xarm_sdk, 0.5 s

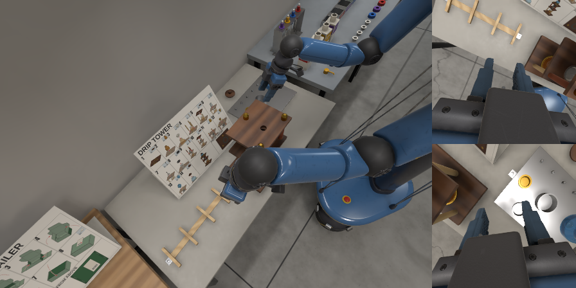R 605 -46 225, 34 13 -93, 34 -94 0, 54. L 685 423 363, 33 -9 -94, -26 -97 0, 33. Base. Camera 611 629 988, 18 -47 -86, -98 -15 -12
right.set_servo_cartesian([605.2, -46.4, 224.8, -179.8, -21.4, 19.9])
right.set_gripper_position(484)
left.set_servo_cartesian([685.5, 423.4, 363.2, 179.8, -20.1, -14.9])
left.set_gripper_position(296)
base.move(0.0, 0.0, 0.0)

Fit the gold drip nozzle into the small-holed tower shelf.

right.set_servo_cartesian([660.9, -79.9, 130.2, -179.9, -20.7, 15.6])
left.set_servo_cartesian([685.4, 423.7, 363.0, 179.8, -20.1, -14.9])
